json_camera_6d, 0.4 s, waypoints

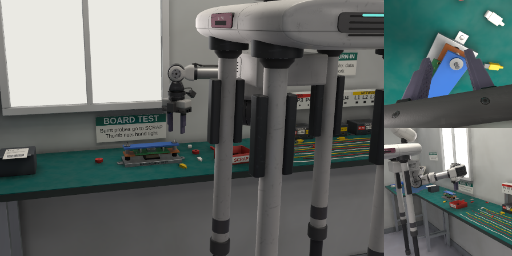R -60 5 1703, 0 97 24, 84 13 -52, 46. Base. Camera 520, 1 -97 -23
{"arm": {"position": [-0.060, 0.005, 1.703], "rotation": [0.538, -0.204, 0.818, 0.843, 0.135, -0.521], "gripper": 0.046}, "base": [0.000, 0.000, 0.000]}

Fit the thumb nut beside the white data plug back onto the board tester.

{"arm": {"position": [0.008, 0.018, 1.745], "rotation": [0.108, -0.241, 0.964, 0.994, 0.026, -0.105], "gripper": 0.046}, "base": [0.000, 0.000, 0.000]}
